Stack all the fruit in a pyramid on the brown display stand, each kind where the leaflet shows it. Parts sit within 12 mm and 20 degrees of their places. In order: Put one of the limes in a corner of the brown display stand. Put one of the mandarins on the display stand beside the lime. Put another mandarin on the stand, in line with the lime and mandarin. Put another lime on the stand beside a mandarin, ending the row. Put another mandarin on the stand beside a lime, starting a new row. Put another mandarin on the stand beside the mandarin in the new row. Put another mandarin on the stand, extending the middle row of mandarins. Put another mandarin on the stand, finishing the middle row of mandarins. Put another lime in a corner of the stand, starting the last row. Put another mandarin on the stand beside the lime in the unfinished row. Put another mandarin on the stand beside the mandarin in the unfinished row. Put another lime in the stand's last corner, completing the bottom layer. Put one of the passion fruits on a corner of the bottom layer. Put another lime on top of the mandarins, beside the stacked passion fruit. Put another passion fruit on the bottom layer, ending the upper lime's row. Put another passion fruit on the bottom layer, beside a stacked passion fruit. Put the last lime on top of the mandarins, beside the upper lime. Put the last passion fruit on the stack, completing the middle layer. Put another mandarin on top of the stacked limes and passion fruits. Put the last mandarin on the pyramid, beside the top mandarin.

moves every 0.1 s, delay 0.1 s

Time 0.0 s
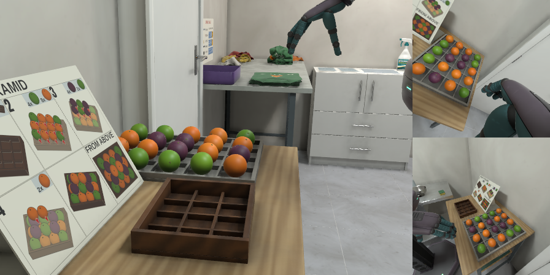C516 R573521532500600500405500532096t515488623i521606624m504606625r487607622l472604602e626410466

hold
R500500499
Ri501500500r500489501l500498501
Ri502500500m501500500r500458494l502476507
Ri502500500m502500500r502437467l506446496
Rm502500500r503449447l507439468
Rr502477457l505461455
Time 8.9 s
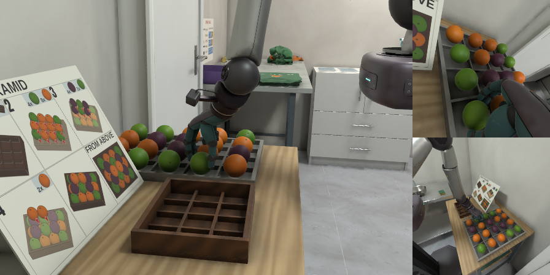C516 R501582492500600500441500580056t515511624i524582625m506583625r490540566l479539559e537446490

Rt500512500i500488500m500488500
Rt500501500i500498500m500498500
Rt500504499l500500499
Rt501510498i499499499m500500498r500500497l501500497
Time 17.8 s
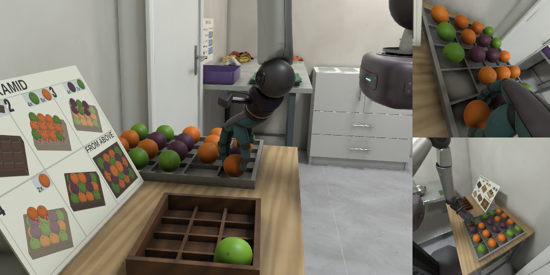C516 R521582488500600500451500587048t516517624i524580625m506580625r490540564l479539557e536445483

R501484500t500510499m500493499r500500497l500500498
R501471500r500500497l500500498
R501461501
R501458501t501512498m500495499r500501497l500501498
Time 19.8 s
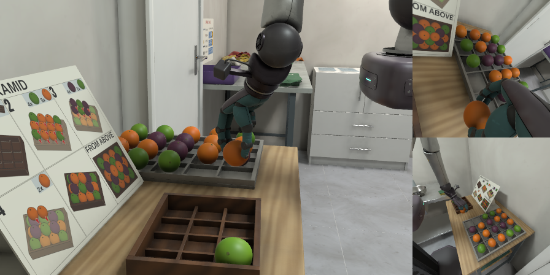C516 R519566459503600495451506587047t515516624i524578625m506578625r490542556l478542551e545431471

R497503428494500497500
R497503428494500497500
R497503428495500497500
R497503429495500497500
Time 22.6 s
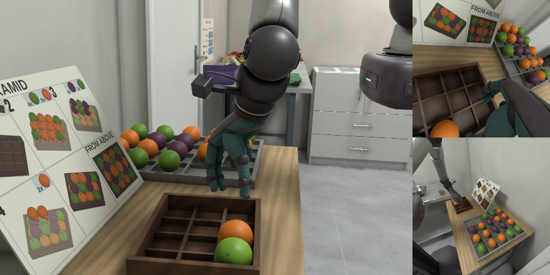C516 R514569421509598484451518585065t515507624i524587625m507587625r490540566l479539559e536443455

R494497575504500502500
R494497575504500502500
R494497575504500502500
R495498575504500502500
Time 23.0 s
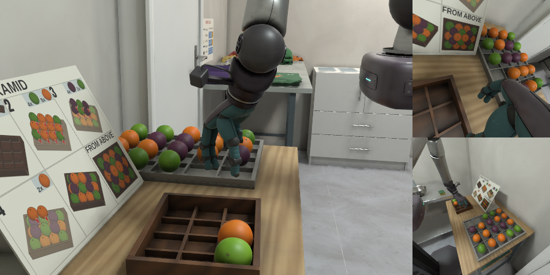C516 R511568444507599488451514586065t515507624i524587625m507587625r490540566l479539559e540437466

R495498575505500503500
R495498575505500503500
R494498574505500503500
R494498574504500502500
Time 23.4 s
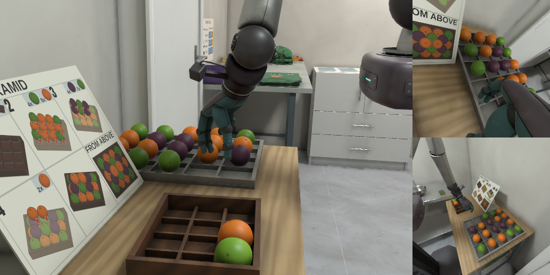C516 R509568468504600493450508586065t515507624i524587625m507587625r490540566l479539559e543433476

R494498575504500502500
R494498575504500502500
R495500573504500502500
R495502569503500502500
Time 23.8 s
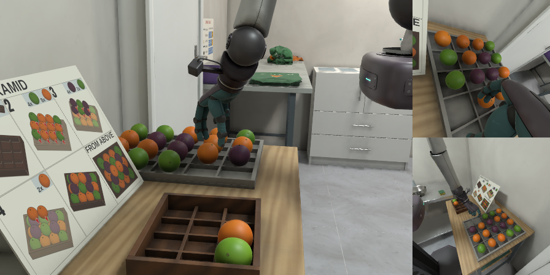C516 R507568492502600497450504587065t515507624i524587625m507587625r490540566l479539559e546432485

R496507557502500502500
R497509542
R499508524501500501500
R500505512
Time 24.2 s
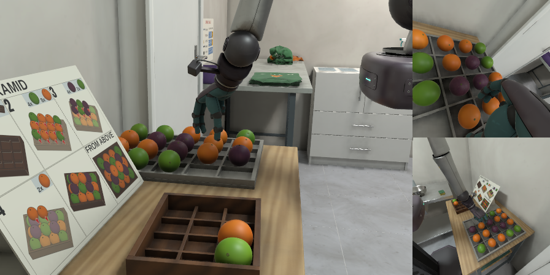C516 R505570510501600499450501587065t515507624i524587625m507587625r490540566l479539559e547434493

hold
hold
hold
hold
R501510499
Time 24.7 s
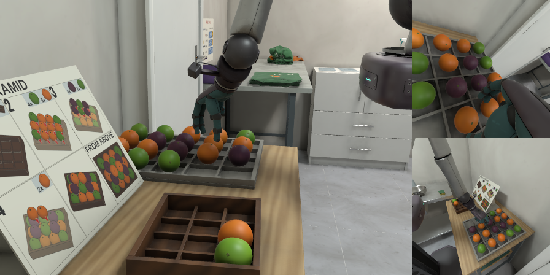C516 R505571512500600500450500587065t515507624i524587625m507587625r490540566l479539559e547435494

R501519499
R501527499
R500527500t500505500i500495500m500495500
R501522500i499497500m500498500
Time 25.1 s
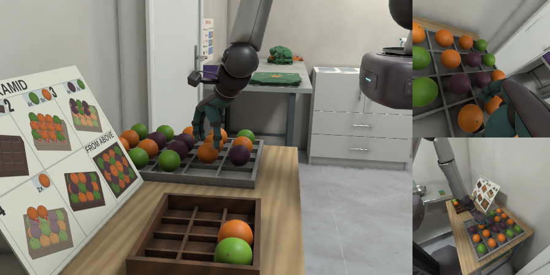C516 R505577511500600500450500587065t515507624i524587625m507587625r490540566l479539559e544439495

R501516500i500496500m500496500
R501509500t500503500i500498500
Rt500499500i500499500m500499500
Rt499500500m500499500
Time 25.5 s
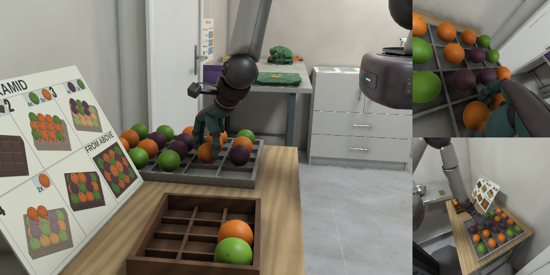C516 R505582511500600500450500587055t515512624i524582625m506583625r490540566l479539559e540444497

Rt500505500i500494500m500494500
Rt500512500i500488500m500488500
Rm500489500
Rt500503500i500501500m500500499
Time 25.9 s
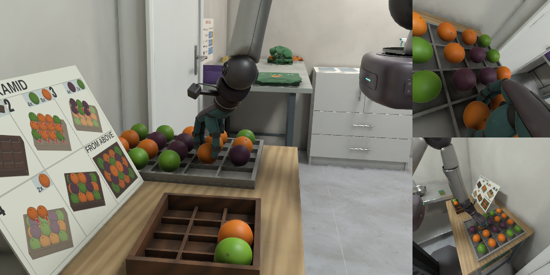C516 R505582511500600500450500587049t515513625i524577626m507577626r490540566l479539559e540445497

Rt501509498i499501499m500500498r500501498l500501498
Rt501514498i499499499m500498498r500500497l501500497
R501498501t501511499i499495500m500495499l501500497
R501492501t500510499i499492500m500492499r500500497l501501497
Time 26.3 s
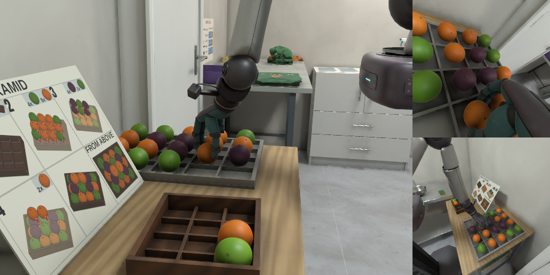C516 R505582511500600500450500587048t515516624i524579625m507580625r490540563l479539557e540445497

R501483501i499492499r500500497l501500497
R501471500t500511499l500500498
R501461500i500494499r500500497l500500498
R501458500
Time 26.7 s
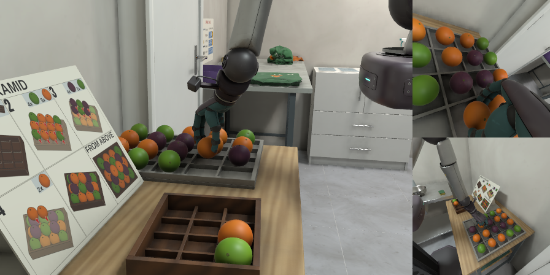C516 R505577511500600500450500587047t515515625i523577625m507577625r490540560l479539554e542441496

R501461500t501513498i500495500m500495499r500501497l500501498
R501473500e518480493
hold
Rt501511498i499494499r499501499l500501499
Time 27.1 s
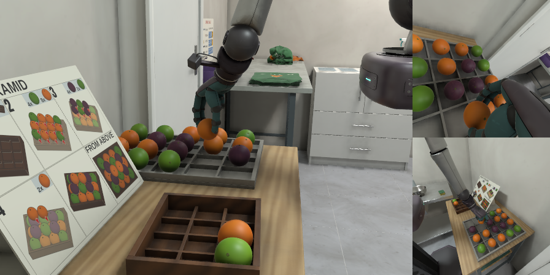C516 R505566511500600500450500587047t515516624i524578626m507578625r490541557l479540552e550431492

hold
hold
R503499488r500502499l500501499
R505500473499501500500
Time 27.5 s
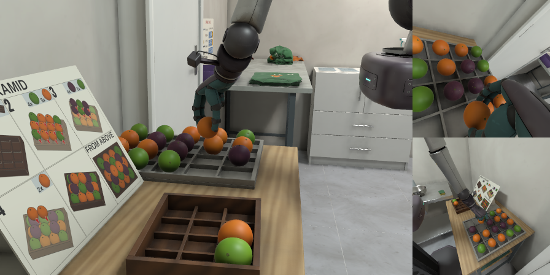C516 R505565511500600500450500587047t515515624i524577625m507578625r490541557l478541551e551430492

R507501454498500499500
R509502441497500498500
R510502433497500498500
R510502430496500498500
